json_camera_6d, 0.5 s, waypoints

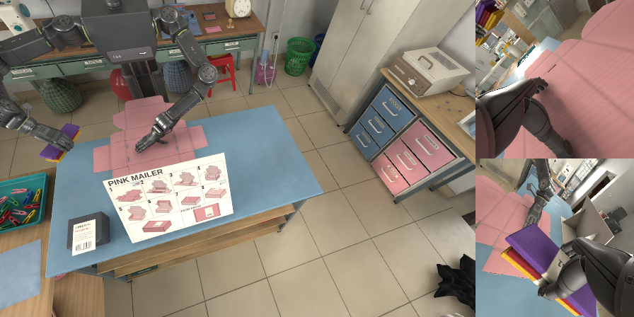R -699 -58 899, -6 54 84, 99 12 -1, 51, tips 13 5 105, 18 68 106, 3 69 105, -11 68 102, -23 73 92. L -436 -59 1146, -7 54 84, 94 -24 23, 81, tips 13 31 89, 18 -110 89, 3 -111 91, -11 -111 88, -26 -105 70. Base. Camera 1777, 6 -54 -84
{"right": {"position": [-0.699, -0.058, 0.899], "rotation": [0.101, -0.834, 0.543, 0.993, 0.116, -0.007], "gripper": 0.051, "thumb": [0.013, 0.005, 0.105], "index": [0.018, 0.068, 0.106], "middle": [0.003, 0.069, 0.105], "ring": [-0.011, 0.068, 0.102], "little": [-0.023, 0.073, 0.092]}, "left": {"position": [-0.436, -0.059, 1.146], "rotation": [-0.321, -0.807, 0.496, 0.945, -0.235, 0.229], "gripper": 0.081, "thumb": [0.013, 0.031, 0.089], "index": [0.018, -0.110, 0.089], "middle": [0.003, -0.111, 0.091], "ring": [-0.011, -0.111, 0.088], "little": [-0.026, -0.105, 0.070]}, "base": [0.000, 0.000, 0.000]}

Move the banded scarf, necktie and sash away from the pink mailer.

{"right": {"position": [-0.699, -0.058, 0.898], "rotation": [0.101, -0.834, 0.542, 0.993, 0.116, -0.007], "gripper": 0.036, "thumb": [0.013, 0.024, 0.103], "index": [0.017, 0.057, 0.104], "middle": [0.003, 0.065, 0.105], "ring": [-0.010, 0.066, 0.102], "little": [-0.023, 0.073, 0.092]}, "left": {"position": [-0.433, -0.057, 1.151], "rotation": [-0.335, -0.803, 0.492, 0.939, -0.245, 0.240], "gripper": 0.081, "thumb": [0.013, 0.031, 0.089], "index": [0.018, -0.110, 0.090], "middle": [0.003, -0.111, 0.091], "ring": [-0.011, -0.111, 0.088], "little": [-0.025, -0.105, 0.070]}, "base": [0.000, 0.000, 0.000]}
